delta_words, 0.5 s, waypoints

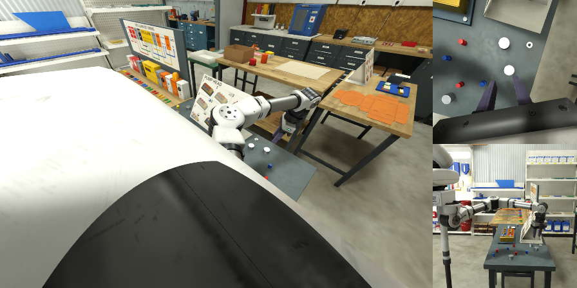R 288 483 516, -24 97 9, 33 0 95, 34. Base. Head 48 46. Camera 611, 0 72 70, 100 0 0

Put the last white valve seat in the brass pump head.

R left 36 down 55 away 102 tipaway 1 cw 28 tipleft 1 B500500500
